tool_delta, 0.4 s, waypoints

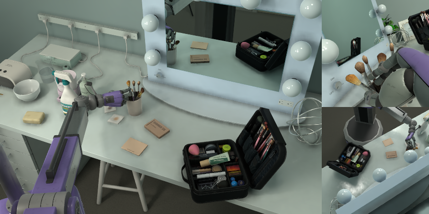R -217 1166 1418, 48 39 78, 87 -30 -38, 20, tips 15 30 122, 24 65 123, 6 65 122, -8 31 75, -18 32 66. Camera 1290, -3 67 74, 100 4 0

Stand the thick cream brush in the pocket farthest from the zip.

R501501484500500500501t500500501i500500500m500501501r500501503l501500504
